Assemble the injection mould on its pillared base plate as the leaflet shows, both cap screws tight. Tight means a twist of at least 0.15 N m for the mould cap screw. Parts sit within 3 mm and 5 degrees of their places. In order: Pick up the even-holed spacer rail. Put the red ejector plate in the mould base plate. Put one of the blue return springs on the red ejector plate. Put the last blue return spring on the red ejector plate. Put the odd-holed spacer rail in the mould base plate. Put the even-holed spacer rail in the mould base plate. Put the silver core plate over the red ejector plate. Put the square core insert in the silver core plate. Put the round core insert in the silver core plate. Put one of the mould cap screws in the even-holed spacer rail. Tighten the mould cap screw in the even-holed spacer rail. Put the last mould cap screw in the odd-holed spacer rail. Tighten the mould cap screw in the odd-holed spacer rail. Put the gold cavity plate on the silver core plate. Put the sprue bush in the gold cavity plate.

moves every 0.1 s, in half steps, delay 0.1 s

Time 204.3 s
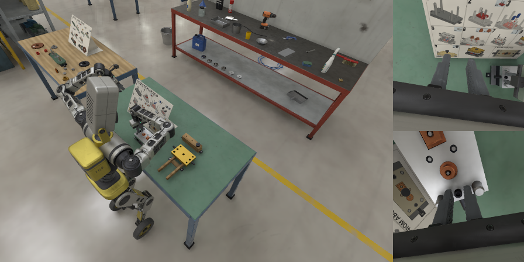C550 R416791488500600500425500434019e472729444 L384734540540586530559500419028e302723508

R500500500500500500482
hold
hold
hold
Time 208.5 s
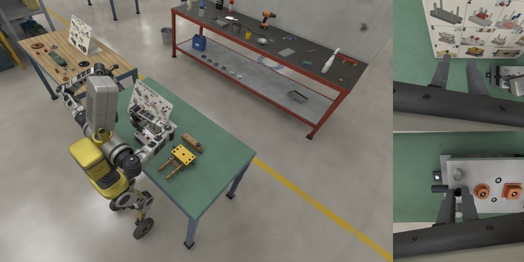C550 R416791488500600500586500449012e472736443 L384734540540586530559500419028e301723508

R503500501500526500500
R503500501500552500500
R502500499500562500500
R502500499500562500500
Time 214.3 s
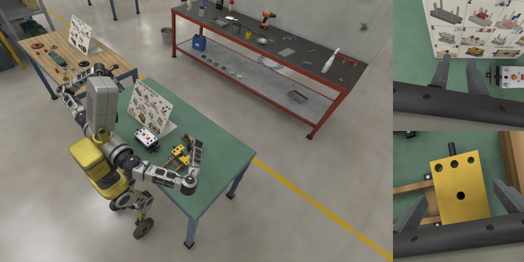C550 R497792448463586534568500574110e506732359 L384734540540586530559500419028e302723509

R500552500
R498546501
R498528501
hold
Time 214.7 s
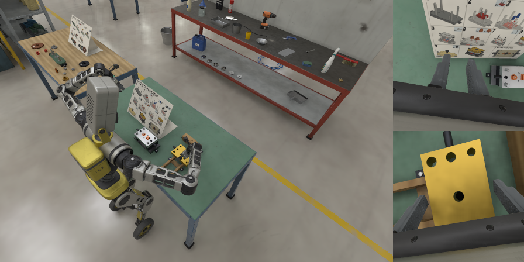C550 R496803448463587534568500574110e506735361 L384734540540586530559500419028e302723509

hold
R500498500500500500474
hold
hold
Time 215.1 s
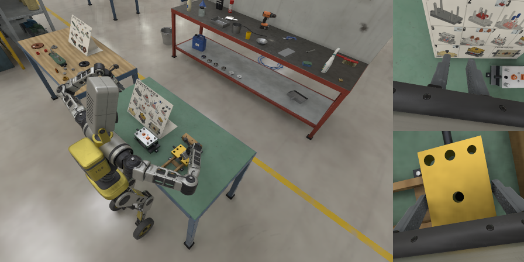C550 R496803448463587534568500574096e506735361 L384734540540586530559500419028e302723509

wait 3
R500476500
R498450501
R491424504
R476414505502500499500
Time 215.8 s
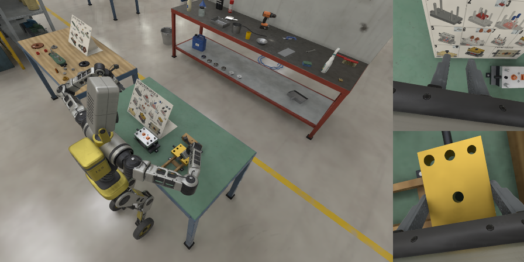C550 R496797448463587533568500573096e506733360 L384734540540587530559500419028e302723509

R453420508
R431436510
R412458513e504482513
R403474517
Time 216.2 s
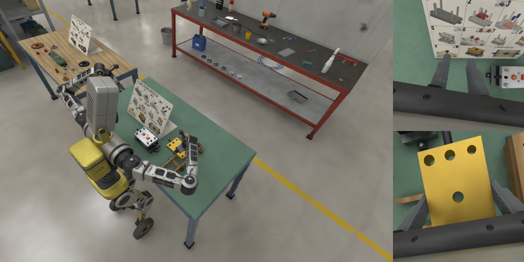C550 R487784450464587534568500573096e506730359 L384734540540587530559500419028e302723509

R401482516
R400484514
R400484514
R400486514
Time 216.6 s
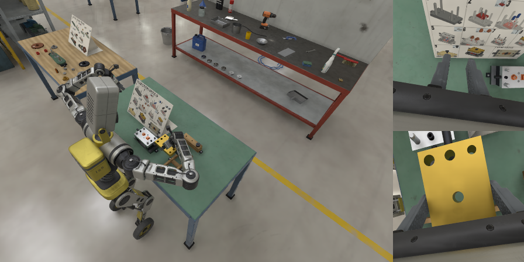C550 R466780453464587534568499573096e508728366 L384734540540587530559500419028e302723509

R400484514
R400484514
R398484515e496488594
R400486514e487490603
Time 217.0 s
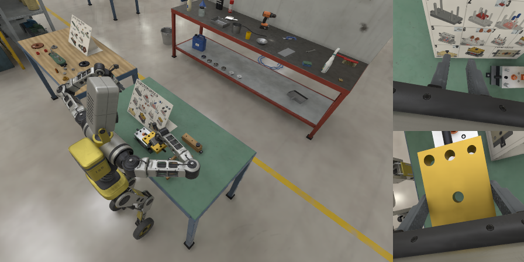C550 R444778457464587534568499573096e509728382 L384734540540587530559500419028e302723509

R402492513e479494605
R408498513e471500602
R430512508e474504578
R458520505
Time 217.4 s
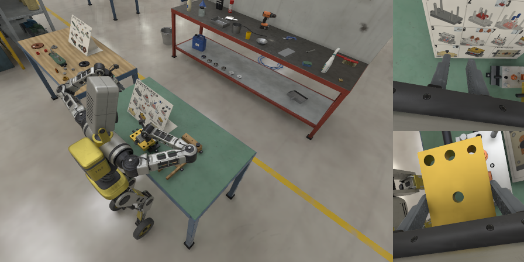C550 R423777460464587534568499574096e505726404 L384734540540587530559500419028e301723508

R483514502
R496502500
hold
hold
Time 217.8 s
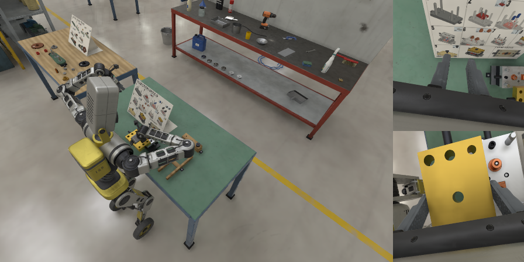C550 R417781461464587534568500574096e502728411 L384734540540587530559500419028e302723509

R513498521
R524500544
R531500563
R532500569
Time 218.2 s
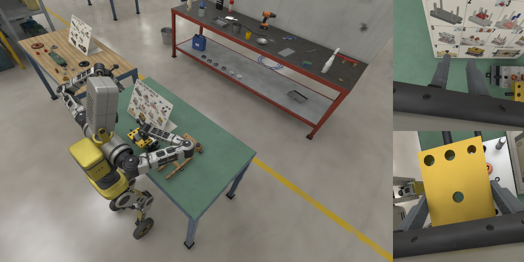C550 R421781467464587533568500574096e502729411 L384734540540587530559500419028e302723509

R531498563
R526498547
R513496525
hold
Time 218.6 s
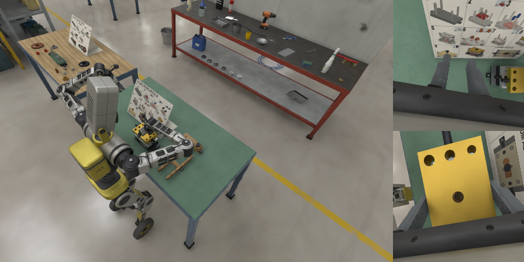C550 R426782479464587534568500574096e501730413 L384734540540587530559500419028e302723509

hold
hold
R502502499
R502510499e500502500 Le500498500
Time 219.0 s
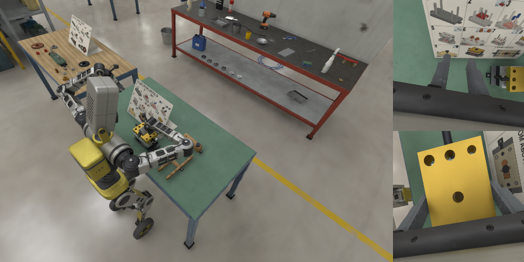C550 R426783479464587534568500574096e501730414 L384734540540587530559500419028e302723509

R501512497499500503500e501500497
R499512498
R501516497
R500520500
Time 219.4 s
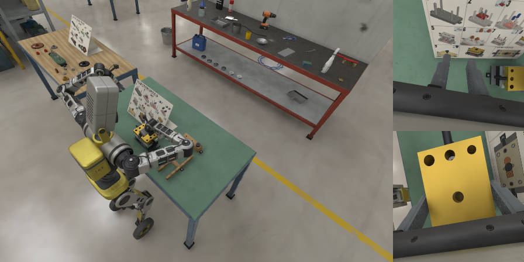C550 R426787479463587533568501574096e501731413 L384734540540587530559500419028e301723508

R500516500
R502508499
R502500499
hold
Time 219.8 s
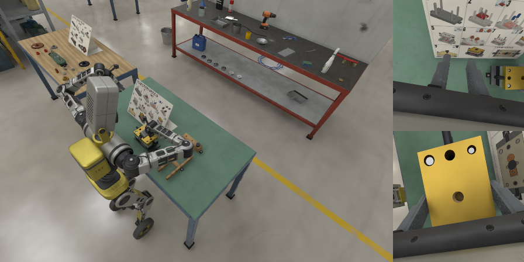C550 R426790479463587533568501574096e500733413 L384734540540587530559500419028e301723508

hold
R500502500500500500512
hold
hold
hold
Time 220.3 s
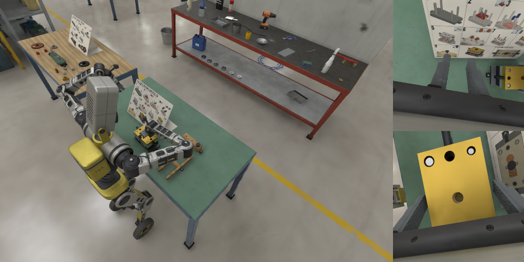C550 R426790479463587534568500574108e500733414 L384734540540586530559500419028e301723508

hold
hold
R499476498
R502452499
R509432500500504500500
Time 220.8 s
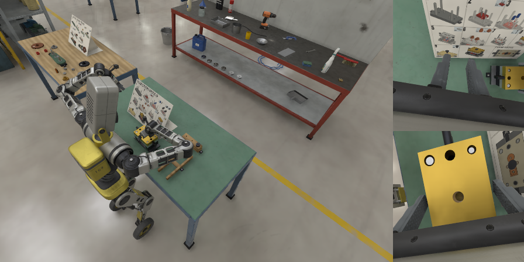C550 R426787479463587533568501574108e501731413 L384734540540587530559500419028e301723508

R521428498499512498494
R552446496499526498500
R582474495499538498493
R602500494499544498500
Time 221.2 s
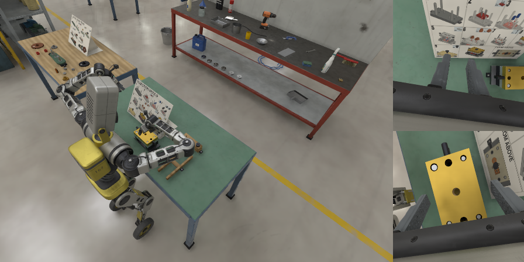C550 R434774479469587538577500564096e504725406 L384734540540586530559500419028e301723508

R606512492497548499494e521496434
R606518492497548499500e516500438
R604518493499548498495e513506442
R605520490497548499500e511508445
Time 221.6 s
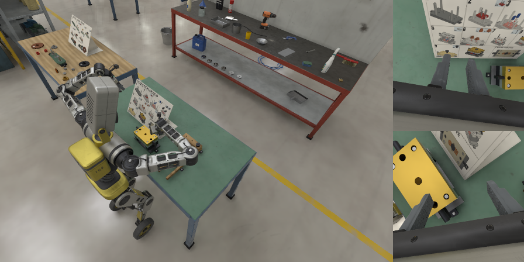C550 R454776477482588545593500537091e507724395 L384734540540586530559500419028e301723508

R606520489497550499494e507506452
R607518491497550499500e505504457
R606518489497548499495e503504465
R606518489497548499500e503502470
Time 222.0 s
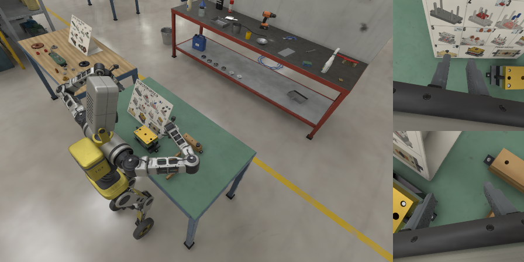C550 R477780475499588547600501501080e509726385 L384734540540587530559500419028e301723508

R606518487497548499494
R604518488497548499500
R606518487498548501495
R603518487498548501500
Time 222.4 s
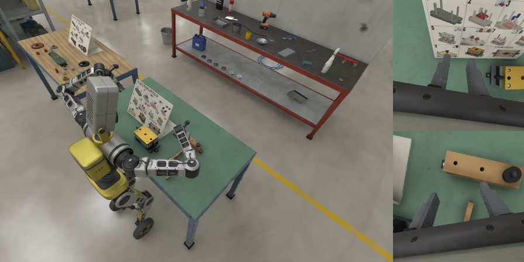C550 R502785472517589542593500462063e509728379 L384734540540586530559500419028e301723508

R600516486499546498497
R582514490499540498500
R561510492498530501500
R531504496500516500500
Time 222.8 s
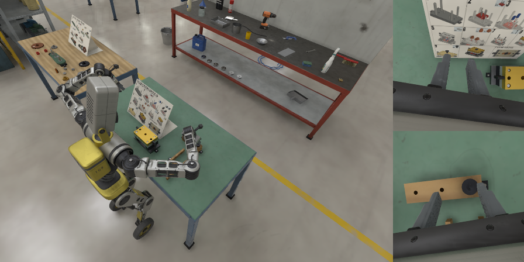C550 R522788469528590533576500435061e509729380 L384734540540586530559500419028e301723508

hold
R500500500
hold
R500504500
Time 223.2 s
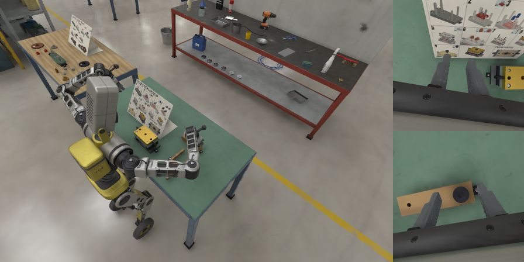C550 R524788469530590532573500432061e509729379 L384734540540586530559500419028e301723508

R500518500
R502532499e500502504
R502538499e500504504
R500534500500498500500e499512503
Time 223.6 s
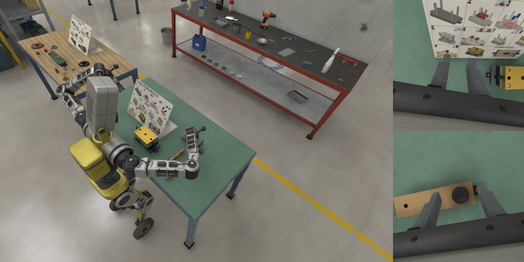C550 R524792469530590532573500432061e509730380 L384734540540587530559500419028e301723508

R497522499
hold
hold
R500500500500500500460
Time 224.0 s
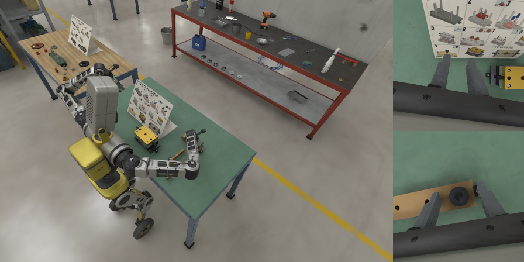C550 R524797469530590533574500433061e509732380 L384734540540586530559500419028e301723508

R502500499500500500460
R502500499500500500460
R500500500500502500488
hold
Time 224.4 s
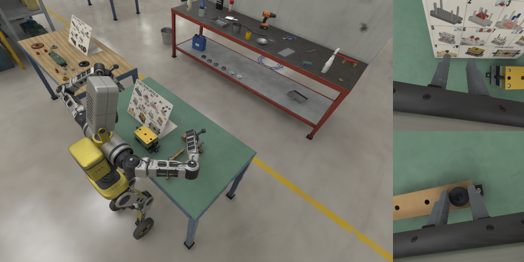C550 R524797469530590533574500433031e509732380 L384734540540587530559500419028e301723508

hold
hold
hold
R500476500
R497450499
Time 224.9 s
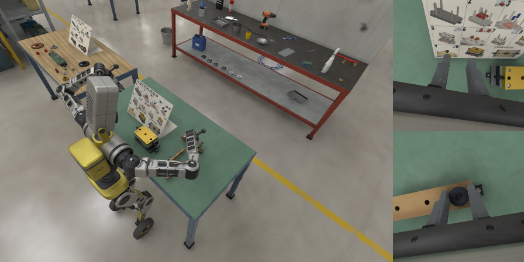C550 R524795469530590532573500432031e509731380 L384734540540587530559500419028e301723508

R492428502500498500500
R481422503500494500500
R452434506500488500500
R424456509500482500500
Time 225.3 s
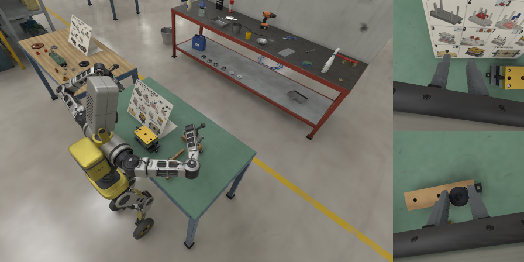C550 R521782469529590533575500434031e509727379 L384734540540587530559500419028e301723508

R405476512500478500500
R397490513500476500500e499490521
R394498513498476501500e499490530
R394498513498476501500e498490532
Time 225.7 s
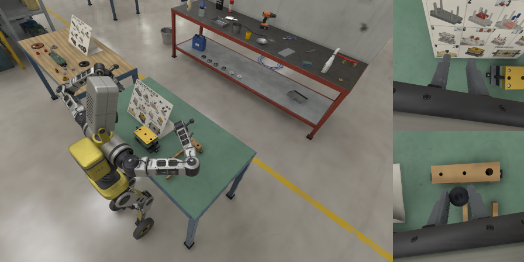C550 R498777472523590538586500449031e509724383 L384734540540587530559500419028e301723508

R394496511500474500500 Le500504500
R394498511500474500500
R394494513501476502500
R394500511501476502500
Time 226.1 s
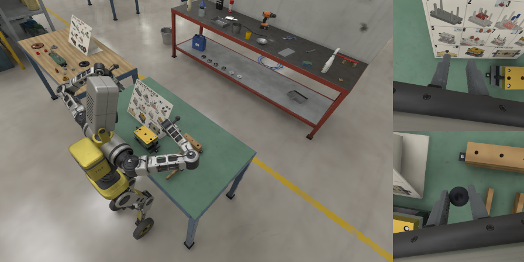C550 R475777474515590541594500466031e508722392 L384734540540586530559500419028e301723508

R396498512500476500500
R395496510500476500500
R394496511500474500500
R394496511500474500500
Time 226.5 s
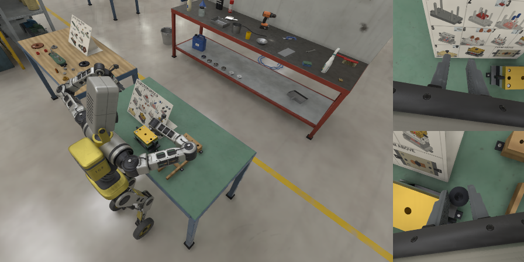C550 R455776476509590543598500481031e505722403 L384734540540587530559500419028e301723508

R395498510500476500500
R400498510501476502500
R417498508501480502500e465494555
R438496506498486501500
